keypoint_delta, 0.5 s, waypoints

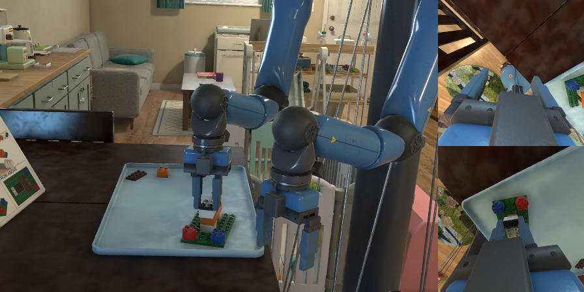R -7 458 1071, 2 100 -3, -98 2 19, 31. L 134 447 848, 0 100 0, -64 0 77, 94. Base. Camera 547, 1 29 96, 100 -4 0

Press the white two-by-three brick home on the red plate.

R500500501513500498488501502 L500500500 B500500500
